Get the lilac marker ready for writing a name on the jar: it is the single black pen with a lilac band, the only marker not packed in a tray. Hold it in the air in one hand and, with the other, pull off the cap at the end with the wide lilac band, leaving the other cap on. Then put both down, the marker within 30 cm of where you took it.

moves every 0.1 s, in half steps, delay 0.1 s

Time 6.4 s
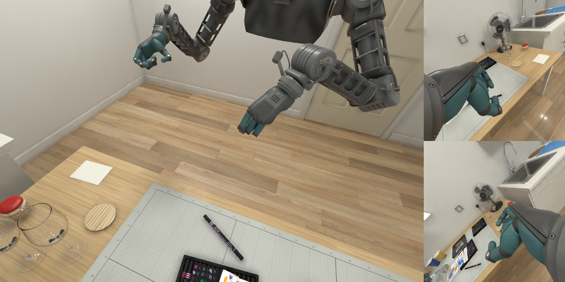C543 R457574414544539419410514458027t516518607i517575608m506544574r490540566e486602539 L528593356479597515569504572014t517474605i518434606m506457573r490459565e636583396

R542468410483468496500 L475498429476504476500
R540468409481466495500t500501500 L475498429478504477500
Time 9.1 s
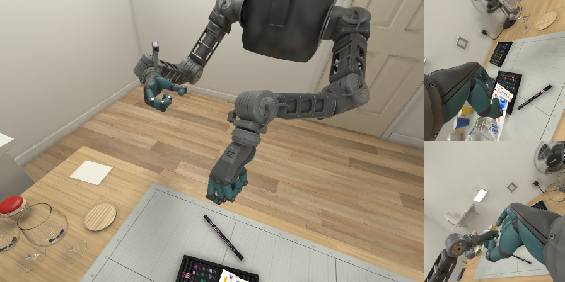C543 R481577367587511452452497412026t516518607i517575608m506544574r490540566e478612490 L516613317523593473575500566019t517477606i517429608m506456574r490460566e604580387

R500544500e500544500 L500542500e500544500
R500544500e500544500 L501542498e500544500
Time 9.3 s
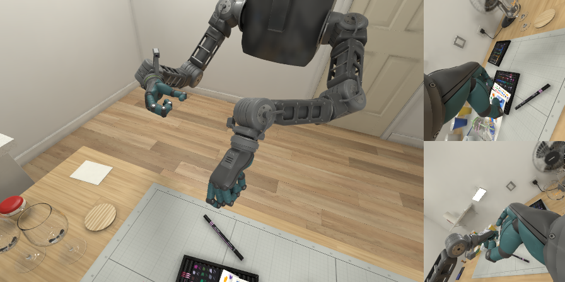C543 R481582367587511452452497412026t516518607i517575608m506544574r490540566e478616490 L516618317523593473576500566019t517477606i517429608m506456574r490460566e604585387

R500542500e500542500 L500542500e500544500
R500540500e500542500 L500542500e500542500
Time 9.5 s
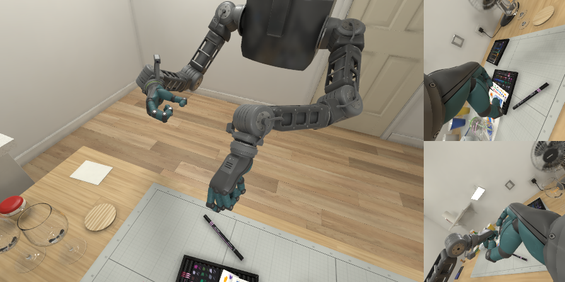C543 R481586367587511452452497412026t516518607i517575608m506544574r490540566e478621490 L516622317523593473576500566019t517477606i517429608m506456574r490460566e604589387

R500542500e500542500 L500544500e500542500
R500542500e500542500 L500542500e500542500
